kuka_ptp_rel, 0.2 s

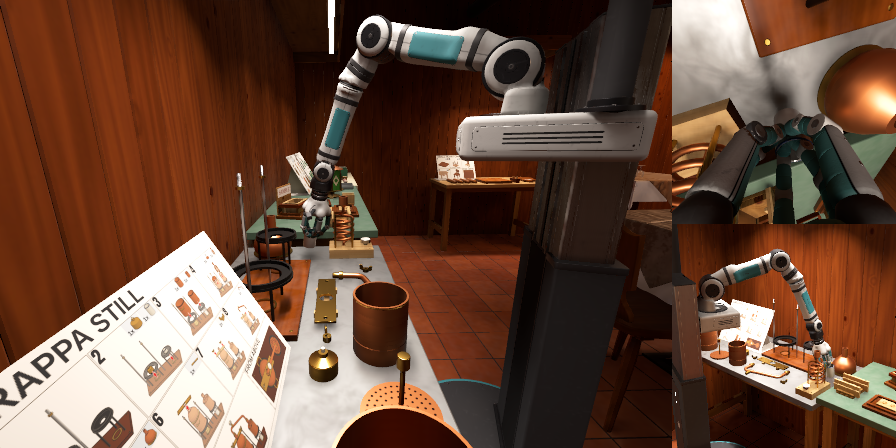R joints 13 64 93 -32 7 65, 643 -155 90, 26 -13 -96, 64 -72 27, 1, tips 0 -8 146, 14 -5 145, 5 7 147, -6 8 147, -13 -5 144. Torso joints 842. Base. Camera 189 844 425, 33 -91 -26, -94 -34 -2

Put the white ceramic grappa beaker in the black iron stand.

PTP_REL {A1 0.68, A2 -0.74, A3 1.07, A4 15.16, A5 -1.50, A6 -16.21}
GRIP(0.0)
